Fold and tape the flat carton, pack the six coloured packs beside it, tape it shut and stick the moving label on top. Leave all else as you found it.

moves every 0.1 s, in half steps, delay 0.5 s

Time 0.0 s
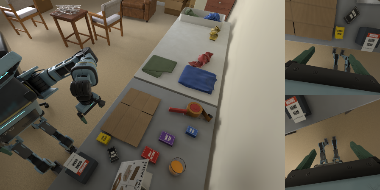C551 R356662281500600500450500413110e314624218 L438672351500600500451500413110e420631424

hold
R500496500e511510498 L500494500e504510499
R498482501e527524495 L500482500e512520495
R500468500e537526497 L500466500499500498500e515518493
R500454500499500498500e539516503 L500452500e514510488
R500448500e533504508 L500446500e511498485
R500456500e522494507 L500456500e506490489
R500460500e517488507 L500458500500500500500e503482492
R498456501e515482508 L500454500e501478492
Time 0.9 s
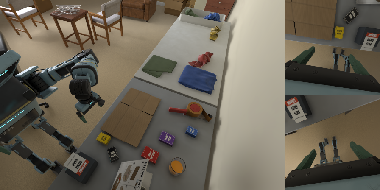C551 R356659281500600500450500413110e317626217 L437669351500600500451500413110e421633424

R498454501e508474509 L498454501e502476490
R500458500e500468506 L500460500e498480491
R502462499e491462505 L500462500e498480491
R502470499e490466504 L502472499e495478494
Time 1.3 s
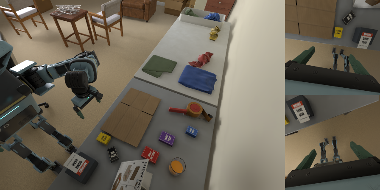C551 R356648281501600500450501413110e323627218 L437658352500600500451500413110e423633421

R502486499500500503500e490478501 L502488499501500502500e494480500
R502500499 L502502499
hold
L500498500
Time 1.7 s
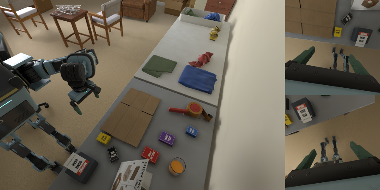C551 R356639281501600500450500413110e325622220 L437648352501600500451500413110e423628419

hold
hold
hold
B500502501
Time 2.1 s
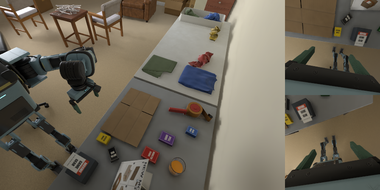C551 R356637281499600500450500413110e323617220 L438646351499600500451500413110e422624419

B500506501
B500509502
B501512503
B501514504
B501517504
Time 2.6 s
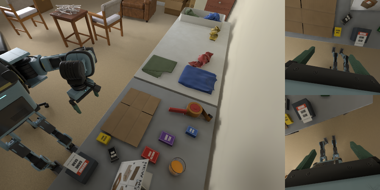C551 R356636281500600500450500413110e323617220 L438646351500600500451500413110e423624419

B500520505
B500522505
B501525506
B501527507
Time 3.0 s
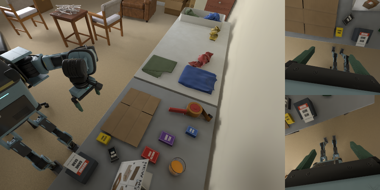C551 R358636284500600500451500413110e326617224 L439646355500600500452500412110e424624422

B501529507
B501531507
B501533508
B501535509
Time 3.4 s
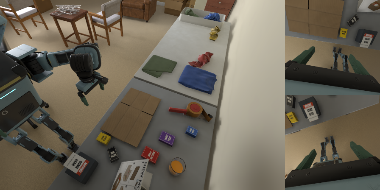C551 R363636292500600500452500412110e332617231 L444646364500600500453500412110e427624431

B501536509
B501537509
B501537509
B501538510
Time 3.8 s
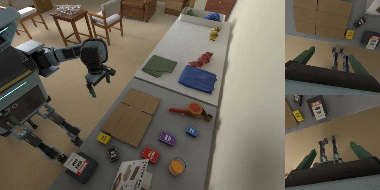C551 R371636304500600500454500411110e341617243 L450646378500600500455500411110e432624445

B501539510
B501540510
B502540509
B502540510
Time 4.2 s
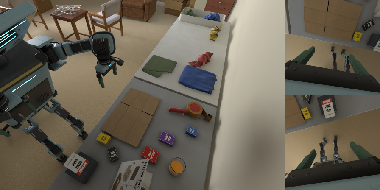C551 R381636320500600500456500410110e352617257 L457646396500600500457500410110e437624462

B501539510
B501538509
B501537509
B501536509
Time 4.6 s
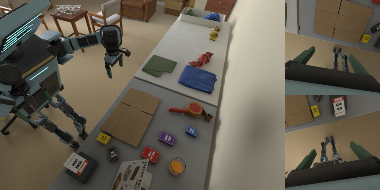C551 R390636337500600500459500409110e363617274 L464646415500600500460500408110e443624480

B501534509
B501533508
B501531508
B501530507
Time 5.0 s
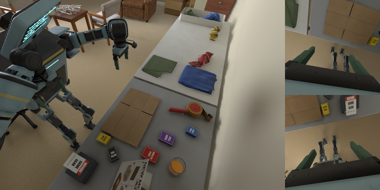C551 R399636354500600500462500408110e375617290 L471646435500600500463500407110e448624499

B501528507
B501525506
B501523506
B500520505
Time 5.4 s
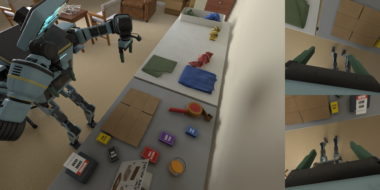C551 R407636370500600500464500407110e384617305 L477646452500600500465500406110e452624516

B500518504
B501515503
B501512503
B500509502
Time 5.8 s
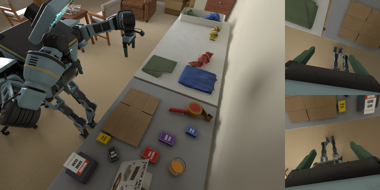C551 R413636383500600500466500406110e391617317 L481646467500600500467500406110e455624530

B500506502
hold
hold
hold
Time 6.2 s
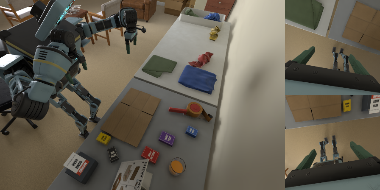C551 R417636391500600500468500405110e396617326 L484646476500600500468500405110e456624539

hold
R500500503
R498500507504500502500
R498500510508502503500
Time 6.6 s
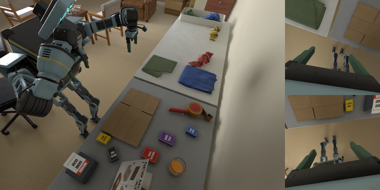C551 R418636394500600500468500405110e398617328 L484646479500600500469500405110e457624542

R496498514514502507500e497504497
R496496520518502508500e493498495
R494496526522504510500e493500495
R492492531523506512500e495504494
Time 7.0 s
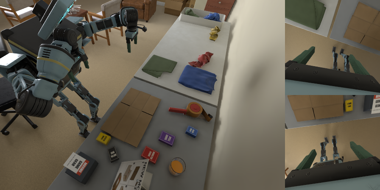C551 R418636394500600500468500405110e398617328 L484646479500600500469500405110e457624542

R492490533527506513500e493506492
R489484539533508517500e493510492
R487478543535512520500e492510491
R485472547537516524500e489504491
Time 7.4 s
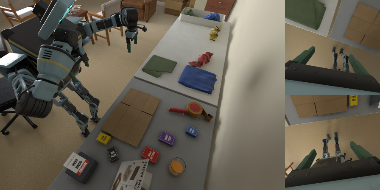C551 R417636397495599509467507406110e397617328 L485646479500600500469500405110e457624542

R482468547538518528500e488506489
R479458550540522534500e487508488
R477454549538524541500e487508488
R477444549538528550500e487508488
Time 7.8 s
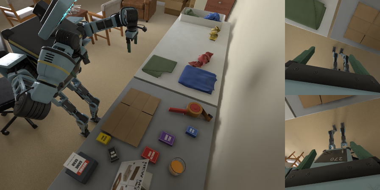C551 R415633405486594530460522411110e396619326 L485646479500600500469500405110e457624542

R480438547537530555500e484504487
R485432544535532565500e481504484
R494426539532534570500e483504486
R508424533533536578500e483510486
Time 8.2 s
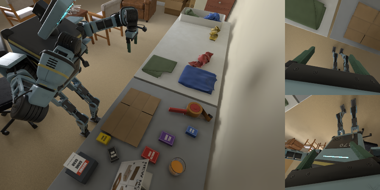C551 R411626415473578557443535426110e393620324 L484646479500600500469500405110e457624542

R522422523532536583500e481506487
R540422513530534590500e480504486
R558430503530534596500e480508486
R574440494530534599500e480510486
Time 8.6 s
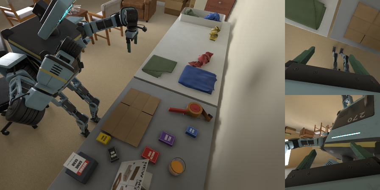C551 R407612425463546581416521450110e390620321 L485646479500600500469500405110e457624542

R588456482530534601500e477506486
R600476472529534604500e477508486
R608496462531532606500e477508486
R611518451533532609500
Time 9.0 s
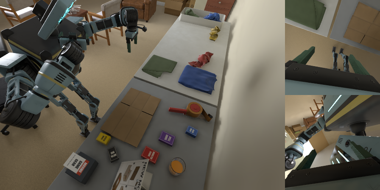C551 R411596431472504596408472474110e386621318 L484646479500600500469500405110e457624542

R611538441532534607500
R606556430533536606500
R597568419535536599500
R586580410537538595500
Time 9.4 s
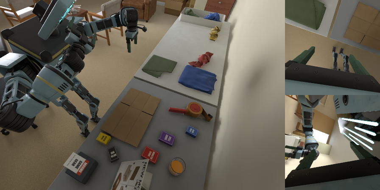C551 R430586427507474596447417482110e381622315 L485646479500600500469500405110e457624542

R574586405538540589500e481524490
R557592403538540586500e481524490
R538600406535538583500e478518490
R518602411535538581500e477514491
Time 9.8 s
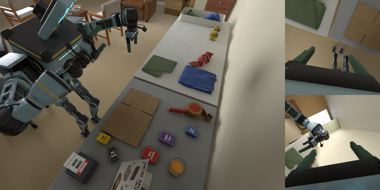C551 R454594415552477582516408464110e376624313 L485646479500600500469500405110e457624542

R500604421534536576500e477514491
R485602428532536573500e481516493
R472598437529534570500e482514494
R460588445526532567500e483508496
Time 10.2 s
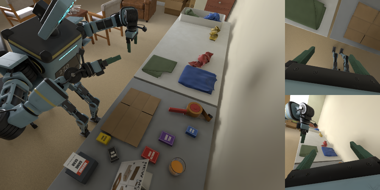C551 R470613395580504560553449432110e372628310 L485646479500600500469500405110e457624542

R451580453524530564500e482508494
R443576459521528561500e483510496
R443564468519524555500e487508498
R441554472516522552500e487506498
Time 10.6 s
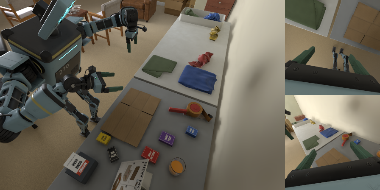C551 R471635378581540542546500411110e367632308 L484646479500600500469500405110e457624542

R439548476513522549500e486508496
R442536482511518543500e486504496
R444532485510516539500e487504498
R450524488509514535500e492504499
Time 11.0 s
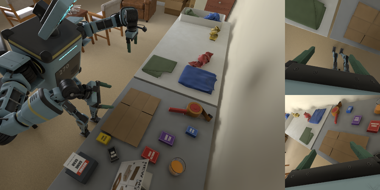C551 R460653367563569535516533407110e362634307 L484646479500600500469500405110e457624542

R455518491508512530500e494504500
R462514493507510526500
R469510492504508520500
R476508494502504514500
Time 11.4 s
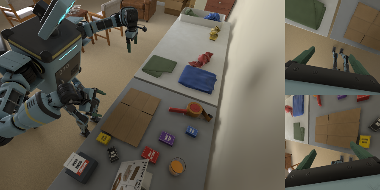C551 R447663361541585535487543411110e359636306 L485646479500600500469500405110e457624542

R482506497502502511500
R492504499501502507500
hold
R500500500
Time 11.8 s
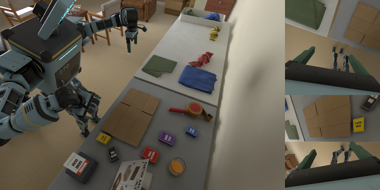C551 R437667359524590537468543415110e357636306 L485646479500600500469500405110e457624542

hold
hold
hold
L499500498
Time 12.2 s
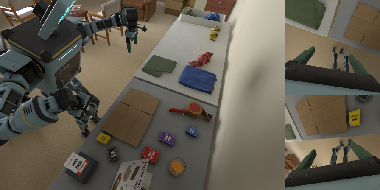C551 R433669358517591537462541417110e356636306 L484646479500600500469500405110e457624542

L498502494497500503500
L494504487495498504500
L489506481491498505500
L484508472488498508500e500500500
L480510467485496510500e500500500
L474508461484494512500e500502500
L469508455482492516500e502506499
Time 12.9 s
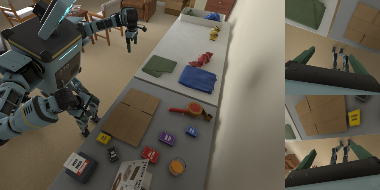C551 R433669358517591537462541417110e356636306 L484646478499600499469499405110e457624542

L465508451480492520500e502506499
L459506446478490524500e502508499
L453500443477486528500e502510499
L448498440475484532500e502510499
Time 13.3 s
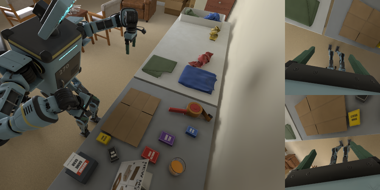C551 R433669358517591537462541417110e356636306 L481648473494599491471490405110e457625541

L445492436475482538500e502510499
L444482435476480542500e502512499
L442474433475476548500e502512496
L442468433478474554500e502512496
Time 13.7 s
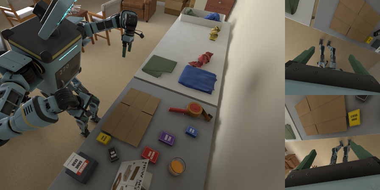C551 R433669358517591537462541417110e356636306 L473649462481595476481472406110e457626541

L445460436480472560500e502516499
L452454438484470564500e502516499
L462446441488468571500e502514496
L473442441490468577500e502514496
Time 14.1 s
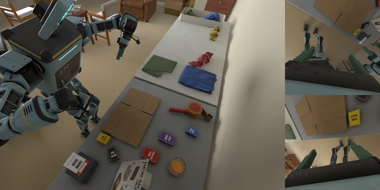C551 R433669358517591537462541417110e356637306 L462647448462581456503453412110e458628540

L487442445494468582500e502516496
L501444449498466586500e502518499
L516452452503466590500e502520499
L530460453507466594500e502518496
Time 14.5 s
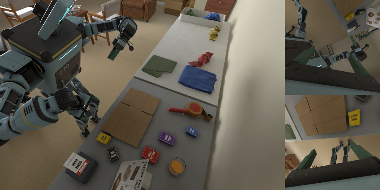C551 R433669358517591537462541417110e356636306 L450639434445553435542451424110e458631539

L543474455513466597500e500518497
R500500500 L555490460516466598500e500520497
L569504464517466602500e500518497
L580508468517464599500
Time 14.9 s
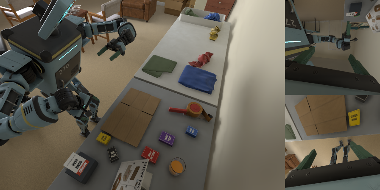C551 R433669358517591537462541417110e356636306 L447627421443514419580487442110e459634538

L593506473516462598500
L595512479514462596500
L595522484514462596500
L587532494512462593500
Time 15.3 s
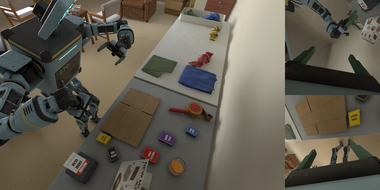C551 R433669358517591537462541417110e356636306 L456621411467488407579551465110e459637537

L579542500510460591500e505496485
L568552508510460591500e505492485
L556556515511458589500e505490485
L544564520511458586500e505492485
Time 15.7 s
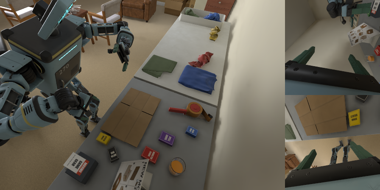C551 R433669358517591537462541417110e356636306 L475623406504488401527596489110e460638535

L529568525510458582500e504492483
L515568529511456577500e504492483
L505568536513456573500e504490483
L493566538515458569500e504492486
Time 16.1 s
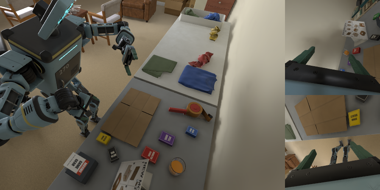C551 R433669358517591537462541417110e356636306 L492632406535510407460591494110e461637532

L484558540517458562500e504490483
L476554542518458558500
L470548545520460554500
L466540543521462548500
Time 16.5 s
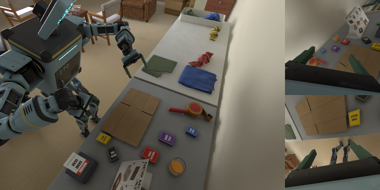C551 R433668358517591537462541417110e356636306 L499646411547542422417552478110e462635529

L463534546521464543500
L461526544523466539500
L460520542523468536500
L463516540522470531500
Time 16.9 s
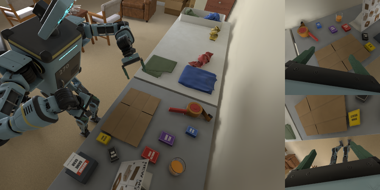C551 R433669358517591537462541417110e356636306 L496660420541572443413513453110e463634526

L465510539522474526500
L468506536521478521500
L471504533519480518500
L474502531517482517500
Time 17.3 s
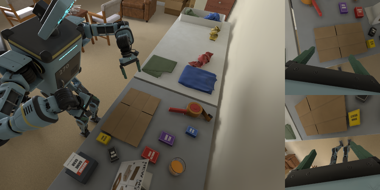C551 R433669358517591537462541417110e356636306 L488667430526590465428494431110e463632523

L477498525515486514500e500502494
L483498520512488511500e500504494
L486498515511492509500e502502493
L489500512508494506500
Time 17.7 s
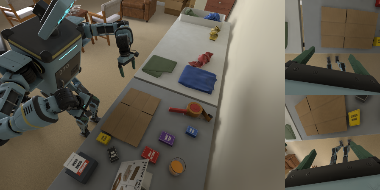C551 R433669358517591537462541417110e356636306 L480670438513598484445493417110e464630521

L492498509505496503500
hold
hold
hold
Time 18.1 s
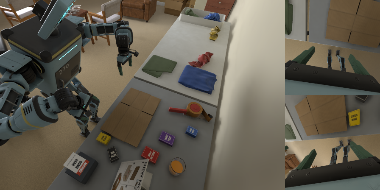C551 R433668358517591537462541417110e356636306 L474669444503600495456497410110e464630520

R522532486500500500460 L501524480500500500465
R546562471500500500460 L504548462500500500460
R555576463498500501460 L506558455501500502460
R556574464500500500460 L507556457500500500469
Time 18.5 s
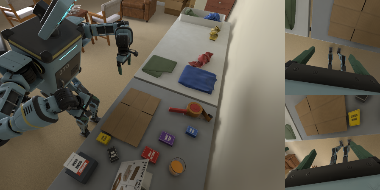C551 R433668358517591537462541417110e356637306 L473669446500600500459500409110e464630520

R553574467500500500468 L506556458
R552572465499500498500 L504554459
R554572464 L505554456500500500500
R556574464 L505556456
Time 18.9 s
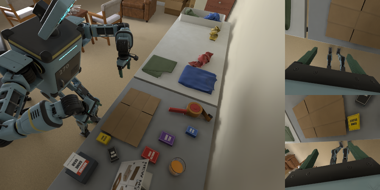C551 R440677354517591537462541417089e358639306 L473676440500600500459500409088e464633516

R555574466 L505556456
R549568468 L506550461e493518461
R530542479 L503530476e496506477
L501510492
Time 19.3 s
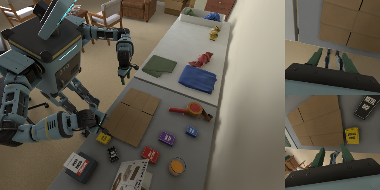C551 R451693347516591538463541417050e366646309 L475688431500600500459500409064e465639508

R500502500
hold
hold
hold
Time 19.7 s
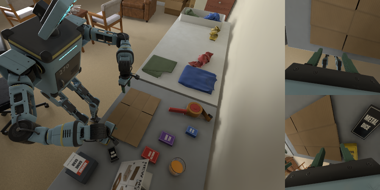C551 R462708341516591538463541417050e375652314 L476699422500600501459500409064e464644498

R501512504 L494530529500500497496
R499524508 L487560556498500494491
R498530513498502501500 L485572568495500494500
R498528513 L487568567496502493496
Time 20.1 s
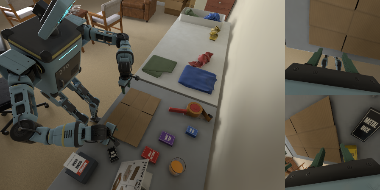C551 R463709340517591538463541417050e376653315 L476699422500600500459500409064e463644497

R498532510e500506503 L487568564498502494500
R498532507 L487566556498502494500
R500528506 L493552535
R498530501 L496538514
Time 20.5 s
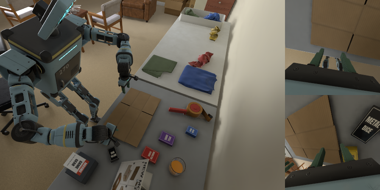C551 R463712341517591537462541417050e377654315 L474708430503600499459501409055e463648504

R499530498 L498528501e499508498
R499528498 L500526500e499506496
R500516500 L502516499
hold
